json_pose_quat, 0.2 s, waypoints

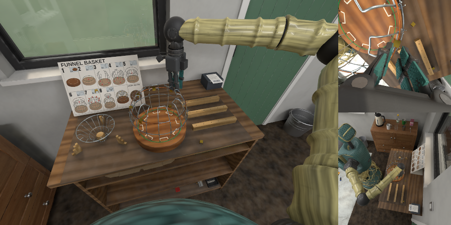R 690 -136 1077, -3 -3 -100, 74 -67 0, 18. Base. Head -9 44. Camera 131 -13 1458, 71 -11 -70, -16 -99 0
{"arm": {"position": [0.690, -0.136, 1.077], "rotation": [0.008, 0.913, 0.407, -0.023], "gripper": 0.018}, "base": [0.000, 0.000, 0.000], "head": [-0.159, 0.774]}

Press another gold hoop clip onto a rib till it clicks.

{"arm": {"position": [0.707, -0.143, 1.095], "rotation": [0.007, 0.908, 0.419, -0.024], "gripper": 0.022}}
